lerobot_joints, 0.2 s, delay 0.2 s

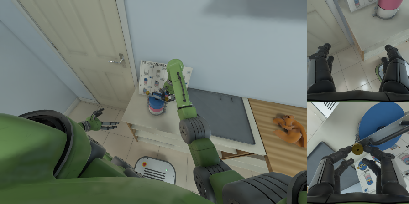R joints -23 13 66 33 60 -148 33, 545 2 190, 0 0 -100, 64 77 0, 25, tips 19 -20 147, 18 20 146, -18 18 146, -18 -18 146. L joints 73 -66 87 75 87 -118 33, 329 375 133, 69 -24 -68, -44 -89 -13, 126, tips 18 74 147, 18 -74 147, -18 -74 147, -18 74 147. Torso joints 751. Base. Camera 102 16 766, 55 12 -83, 21 -98 0
{"right_j1.pos": -23.1, "right_j2.pos": 13.0, "right_j3.pos": 66.4, "right_j4.pos": 33.2, "right_j5.pos": 60.2, "right_j6.pos": -147.9, "right_j7.pos": 33.2, "right_grip.pos": 20, "right_thumb_x.pos": 18.8, "right_thumb_y.pos": -20.3, "right_thumb_z.pos": 147.0, "right_index_x.pos": 18.4, "right_index_y.pos": 20.5, "right_index_z.pos": 146.4, "right_middle_x.pos": -18.4, "right_middle_y.pos": 18.0, "right_middle_z.pos": 146.1, "right_ring_x.pos": -18.4, "right_ring_y.pos": -18.2, "right_ring_z.pos": 146.2, "left_j1.pos": 72.6, "left_j2.pos": -65.8, "left_j3.pos": 87.4, "left_j4.pos": 75.0, "left_j5.pos": 87.3, "left_j6.pos": -118.3, "left_j7.pos": 33.5, "left_grip.pos": 100, "left_thumb_x.pos": 18.4, "left_thumb_y.pos": 74.0, "left_thumb_z.pos": 146.6, "left_index_x.pos": 18.4, "left_index_y.pos": -74.1, "left_index_z.pos": 146.5, "left_middle_x.pos": -18.4, "left_middle_y.pos": -74.1, "left_middle_z.pos": 146.5, "left_ring_x.pos": -18.4, "left_ring_y.pos": 74.1, "left_ring_z.pos": 146.5, "t1.pos": 751.3, "forward.pos": 0.0, "left.pos": 0.0, "turn_left.pos": 0.0}

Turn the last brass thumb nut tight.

{"right_j1.pos": -23.1, "right_j2.pos": 6.8, "right_j3.pos": 78.6, "right_j4.pos": 23.8, "right_j5.pos": 54.3, "right_j6.pos": -140.4, "right_j7.pos": 74.8, "right_grip.pos": 6, "right_thumb_x.pos": 18.7, "right_thumb_y.pos": -9.9, "right_thumb_z.pos": 143.5, "right_index_x.pos": 18.4, "right_index_y.pos": 8.3, "right_index_z.pos": 142.4, "right_middle_x.pos": -18.4, "right_middle_y.pos": 6.5, "right_middle_z.pos": 142.3, "right_ring_x.pos": -18.4, "right_ring_y.pos": -5.9, "right_ring_z.pos": 142.4, "left_j1.pos": 72.5, "left_j2.pos": -65.5, "left_j3.pos": 87.1, "left_j4.pos": 74.7, "left_j5.pos": 87.1, "left_j6.pos": -118.0, "left_j7.pos": 33.1, "left_grip.pos": 100, "left_thumb_x.pos": 18.4, "left_thumb_y.pos": 74.0, "left_thumb_z.pos": 146.6, "left_index_x.pos": 18.4, "left_index_y.pos": -74.1, "left_index_z.pos": 146.5, "left_middle_x.pos": -18.4, "left_middle_y.pos": -74.1, "left_middle_z.pos": 146.5, "left_ring_x.pos": -18.4, "left_ring_y.pos": 74.1, "left_ring_z.pos": 146.5, "t1.pos": 754.0, "forward.pos": 0.0, "left.pos": -0.2, "turn_left.pos": 0.0}
